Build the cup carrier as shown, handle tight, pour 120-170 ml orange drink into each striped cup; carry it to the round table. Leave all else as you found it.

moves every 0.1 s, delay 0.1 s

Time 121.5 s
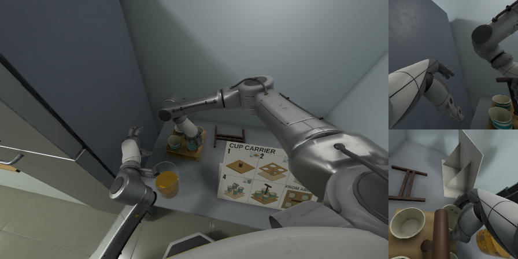C549 R497658367499599513575510435055t513516634i526588635m507587635r489544567e550572346 L447629343511567574541565435099t509507634i526392635m507391635r489456571e416644217 E483549

R501519499t499504500
R502518498t498502500i500498500m500498500
R502517498t498502500i500499500r500500501
R502516497t499501500m500499500r500499502
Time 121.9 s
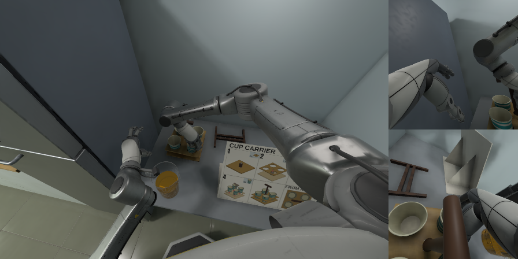C549 R497666367499599513575510435054t513517634i526588636m507587635r489545564e548578344 L447629343511567574541565435099t509507634i526392635m507391635r489456571e416644216 E483549

R501510498t499502499r500499503
Rt499501499r500499503
Rt499501500
Rt499501500r500500502
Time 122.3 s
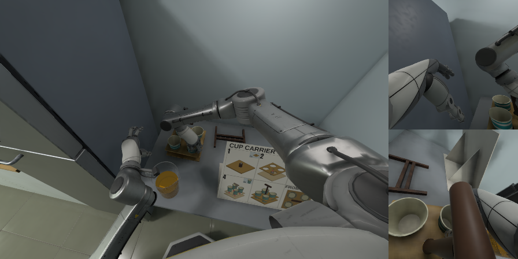C549 R498671367499599513575510435055t513516634i526587636m507587635r489544567e547581343 L447629343511567574541565435099t509507634i526392635m507391635r489456571e416644216 E483549

Rt500501500i500500499m500500501
Rt500501500i500500499m500500501r500500499
Rt500500499i500501500m500501500r500500499
Rt500499500
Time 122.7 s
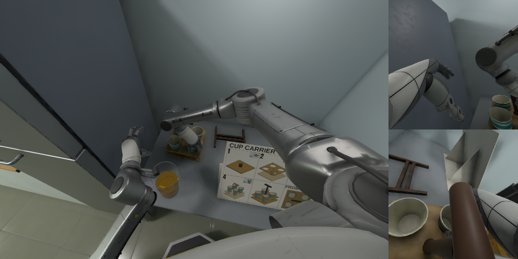C549 R498671367498599513575510435056t513515634i526588635m507587636r489544568e547581343 L447629343511567574541565435099t509507634i526392635m507391635r489456571e416644216 E483549

Ri500501501m500501499
Rt500498500i500501500m500501499
Rt500497500i500503500m500503500
Rt499493500i500506500m500506500r500500501
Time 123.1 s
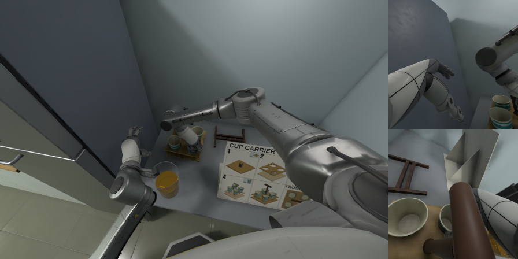C549 R498671367498599513575510435061t512513634i526590635m507589635r489544568e547581343 L447629343511567574541565435099t509507634i526392635m507391635r489456571e416644216 E483549

Rt499491500i500509500m500509500r500500502
Rt498489500i500511500m500511500r500500503
Rt498489500i500511500m500511500
Rt499491500i500508500m500509500
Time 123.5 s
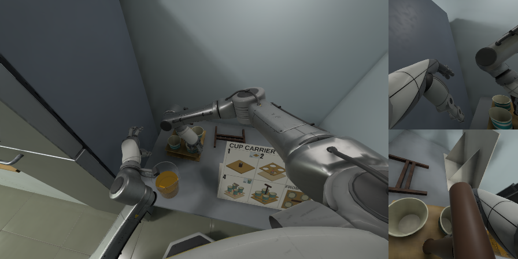C549 R498671367498599513575510435081t511503634i526601636m507599635r489544570e547580343 L447629343511567574541565435099t509507634i526392635m507391635r489456571e416644216 E483549

hold
hold
Rr500499501
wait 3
R501496499
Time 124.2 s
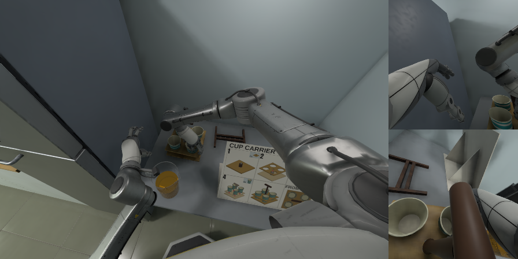C549 R498671367498599513575510435095t510496634i526607636m507606635r489543572e547580343 L447629343511567574541565435099t509507634i526392635m507391635r489456571e416644216 E483549

R501482499
R501468499e507479507
R501462497500505500500
R500465495500511500500
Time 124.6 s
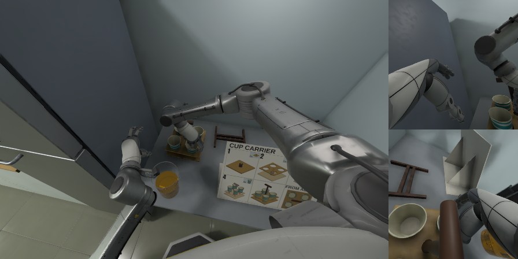C549 R498660367499599514574511433095t510496634i526607636m507606635r489543572e551573346 L447629343511567574541565435099t509507634i526392635m507391635r489456571e416644216 E483549

R499471494499515500500
R498476494499517500500
R497479494499518500500
R497479493499518500500
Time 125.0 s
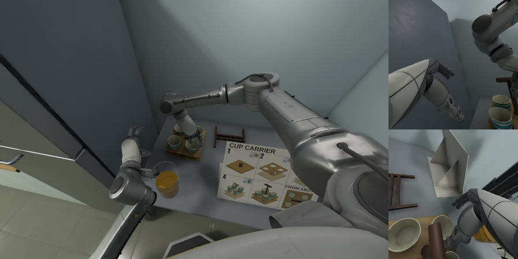C549 R497650365501599514558511419095t510496634i526607636m507606635r489543572e553569347 L447629343511567574541565435099t509507634i526392635m507391635r489456571e416644217 E483549

R498479493500518500500
R498479493500518500500
R498479493499517500500e505490502
R497479495499517500500e505488502
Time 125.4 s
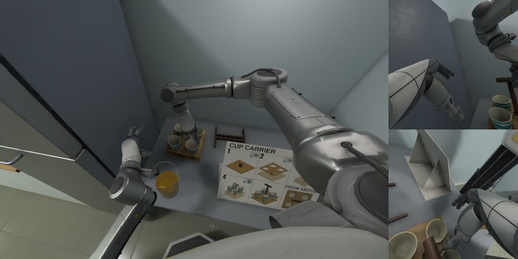C549 R496642362505599513535510407095t510496634i526607636m507606635r489543572e557566347 L447629343511567574541565435099t509507634i526392635m507391635r489456571e416644217 E483549

R492478498500518500500
R488477502500517500500
R487479505499515500500
R488484505499512500500
